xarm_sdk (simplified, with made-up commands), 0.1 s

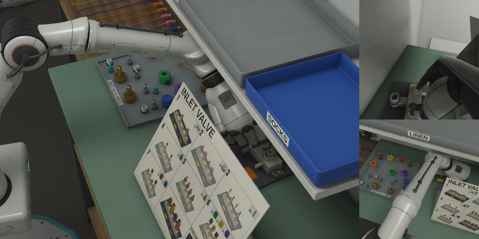R 820 -130 82, 45 -1 -89, 3 -100 3, 24, tips 21 34 176, 21 97 178, 9 62 98, -14 57 87, -31 57 79. Base. Camera 407 -1131 1130, 14 72 -68, 98 -22 -3
arm.set_servo_cartesian([819.7, -129.7, 81.6, 178.3, -27.0, 2.6])
arm.set_gripper_position(150)
arm.move_thumb(21.2, 34.4, 176.2)
arm.move_index(21.4, 97.5, 177.9)
arm.move_middle(9.1, 62.1, 97.6)
arm.move_ring(-14.1, 57.2, 87.3)
arm.move_little(-30.9, 57.0, 78.5)
base.move(0.0, 0.0, 0.0)

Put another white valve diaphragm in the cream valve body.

arm.set_servo_cartesian([796.8, -82.7, 84.0, 178.1, -29.0, 1.1])
arm.set_gripper_position(157)
arm.move_thumb(21.3, 33.6, 176.0)
arm.move_index(21.2, 98.8, 177.8)
arm.move_middle(9.1, 62.1, 104.6)
arm.move_ring(-14.1, 57.2, 90.3)
arm.move_little(-30.0, 56.0, 83.5)
base.move(-0.1, 0.2, 0.0)
